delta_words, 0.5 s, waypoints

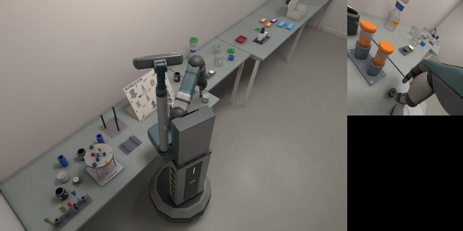R 249 1431 1508, -6 100 3, 48 0 88, 18, tips 15 24 124, 16 70 125, 6 43 74. Base. Camera 1502, 0 76 65, 100 0 0

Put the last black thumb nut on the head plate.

R right 1 down 53 away 2 tipaway 0 open 1t500500500i500500500m500500500 B500500500
